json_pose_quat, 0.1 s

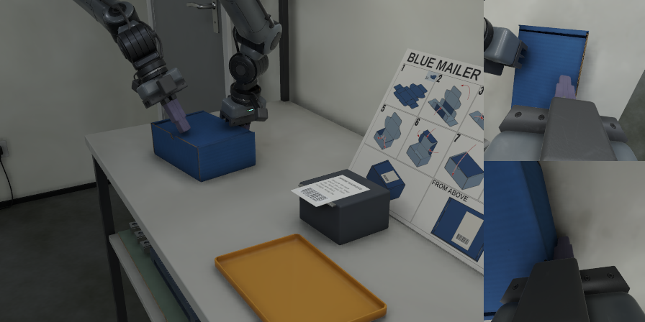R 440 53 23, -4 25 -97, 99 13 -1, 0. L 304 54 95, 29 -39 -87, -96 -13 -26, 0. Base. Camera -128 -1113 511, 41 83 -38, 89 -46 -4
{"right": {"position": [0.440, 0.053, 0.023], "rotation": [0.098, -0.656, -0.744, -0.083], "gripper": 0.000}, "left": {"position": [0.304, 0.054, 0.095], "rotation": [0.045, 0.711, -0.657, 0.247], "gripper": 0.000}, "base": [0.000, 0.000, 0.000]}

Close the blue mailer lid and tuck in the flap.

{"right": {"position": [0.451, 0.046, 0.081], "rotation": [0.098, -0.655, -0.744, -0.087]}, "left": {"position": [0.301, 0.059, 0.106], "rotation": [0.044, 0.711, -0.657, 0.246]}}
